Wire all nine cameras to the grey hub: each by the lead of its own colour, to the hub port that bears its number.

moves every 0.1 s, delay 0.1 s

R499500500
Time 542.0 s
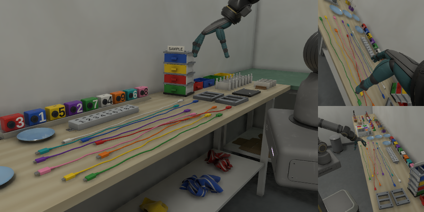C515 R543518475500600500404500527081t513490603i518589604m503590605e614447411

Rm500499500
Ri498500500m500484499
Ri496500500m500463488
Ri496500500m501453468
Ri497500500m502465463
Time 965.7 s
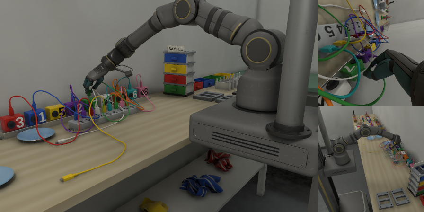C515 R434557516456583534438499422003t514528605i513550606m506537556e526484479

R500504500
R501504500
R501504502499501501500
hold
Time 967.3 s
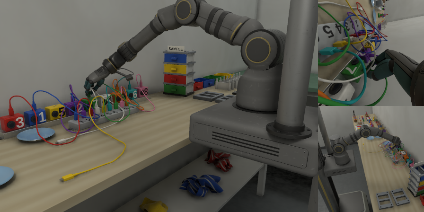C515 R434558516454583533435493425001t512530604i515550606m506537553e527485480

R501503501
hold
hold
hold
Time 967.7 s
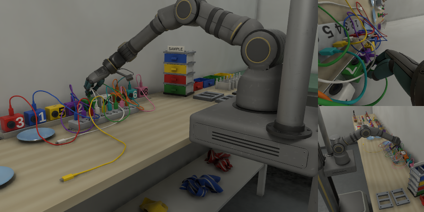C515 R434559516454582533434493425001t511530604i515550606m506537553e527485480

R501503501499501500500t503514495i502483493
R503503501499503501500t503516495i502482493
R503504502498504501500t503516494
R502504502498504501500
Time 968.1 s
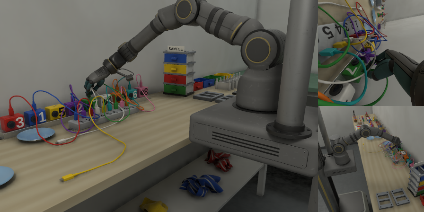C515 R434559516454582533434493425000t511530604i518549606m506537553e527485480

R499502504499503501500
R498501504499503501500
R497501504499503501500
R498501502499502501500t504503500i495489496
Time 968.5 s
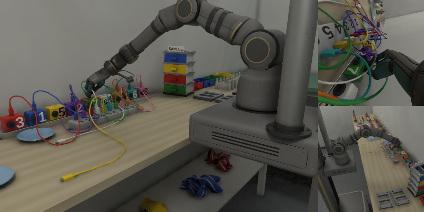C515 R435560517454583533431491428000t510538601i521546606m506537553e528485481

R501501500499502501500t504504499i495488494
R504501498499501501500t505506498i496485493
R504501498498501501500t504507498i499487495
R503501499498501501500t504505499i501493498
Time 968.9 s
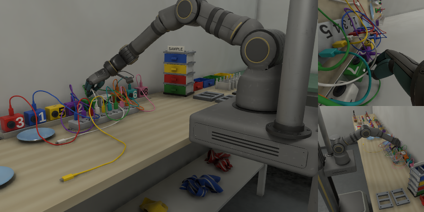C515 R434560517454582533430489430000t510534603i514545605m506537553e528485481

R500501501498501501500t503505499i501494498
R498501503498502502500
R497501503i501494498
R498501502498502502500
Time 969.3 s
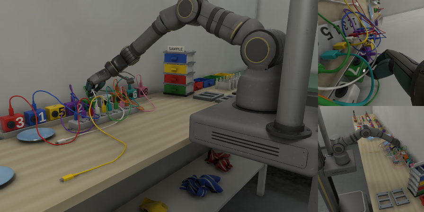C515 R435560517454583532429487431000t511533604i514544605m506537553e528485482

R500501500
Rm500500501
R502502499499501501500m500500502
R501501500t502506498i501495498
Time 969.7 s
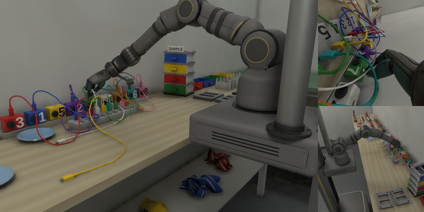C515 R434560517453582532428485432000t511534604i514542605m506537553e529485482

Rt502507498i501494498
Rt502508497i501493497
Rt502509497i501492497
Rt502505498i500496498m500500499
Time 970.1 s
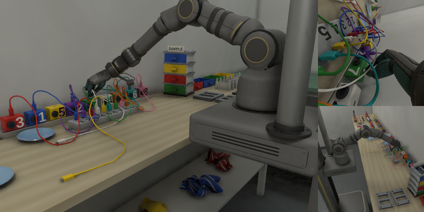C515 R435561517452582532428484433000t511534604i514542605m506537555e529485483

Rt502505499
Rt502501500i500500499m500500501
R500498501t502493501i499509501m499500505
Rt502488501i499514501m500498505
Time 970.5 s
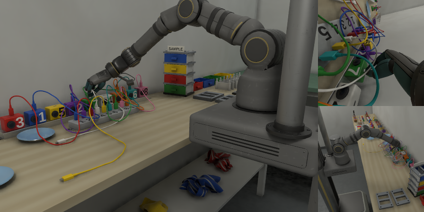C515 R435561517452582532428484433000t511534604i514543604m506537555e529485483

R500497501t502487501m500501504
R500498501501498498500t500491500m500500502
R500498500502496496500t500497500m500500502
R500498500504492492500m500500502
